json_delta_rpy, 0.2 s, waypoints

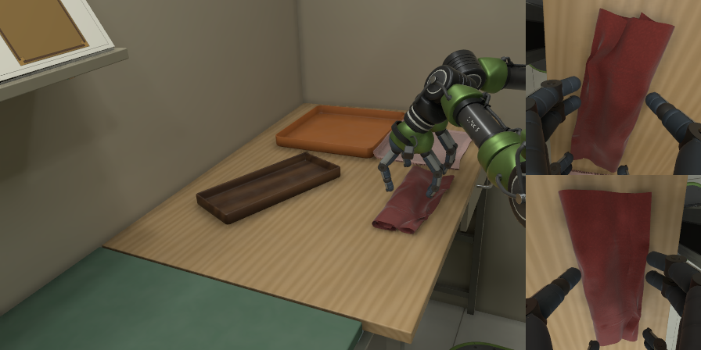R 301 -101 68, 0 0 -100, -100 1 0, 70, tips 0 -44 145, 12 43 146, -12 43 147. L 302 29 68, 0 0 -100, 99 12 0, 70, tips 0 44 146, 12 -42 147, -12 -43 147. Base. Camera 37 1024 593, 49 -76 -42, -86 -50 -10

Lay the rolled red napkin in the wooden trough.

{"right": {"position": {"x": 26.2, "y": 4.6, "z": -0.9}, "rotation": {"roll": 0.0, "pitch": -0.1, "yaw": 0.0}, "grip": 0.56, "thumb": {"thumb_x": 0.0, "thumb_y": -0.4, "thumb_z": -0.1}, "index": {"index_x": 0.0, "index_y": 0.5, "index_z": -0.2}, "middle": {"middle_x": 0.0, "middle_y": 1.0, "middle_z": -0.4}}, "left": {"position": {"x": 25.9, "y": -4.2, "z": -0.4}, "rotation": {"roll": 0.3, "pitch": -0.1, "yaw": 4.0}, "grip": 0.56, "thumb": {"thumb_x": 0.0, "thumb_y": 0.5, "thumb_z": -0.2}, "index": {"index_x": 0.0, "index_y": -0.9, "index_z": -0.2}, "middle": {"middle_x": 0.0, "middle_y": -0.5, "middle_z": -0.5}}, "base": {"forward": 0.2, "left": 0.2, "turn_left": 0.0}}
